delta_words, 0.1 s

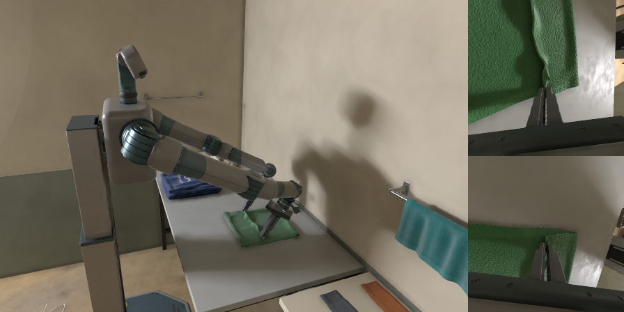R 160 875 1238, -51 84 -19, -78 -54 -30, 5. L 73 876 1467, -51 84 -19, -78 -54 -30, 4. Base. Camera 900, 1 36 93, 100 -2 0

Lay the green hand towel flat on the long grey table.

R right 3 down 2 open 1 L right 2 down 2 away 1 tipaway 0 close 3 B500500500
